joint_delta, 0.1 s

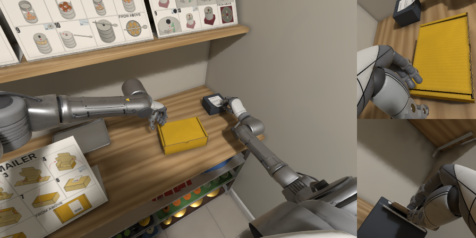R joints 5 37 -3 79 32 8 5, 691 -559 96, 82 -3 -58, 58 -2 82, 0, tips 18 45 134, 25 57 136, 7 58 134, -11 53 131. L joints 86 18 -93 81 77 -44 24, 647 -147 142, -8 15 -99, -46 87 17, 39, tips 14 -23 134, 25 -78 136, 6 -79 136, -11 -79 132. Torso joints 857. Base. Head -23 45. Camera 132 -36 699, 65 -28 -71, -39 -92 0

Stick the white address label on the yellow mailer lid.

R499499504506499493501500t501513496i498492497m500497499r500499500 L500501500501502499499501t500500500i500500500m500500500r500500500 B500500500
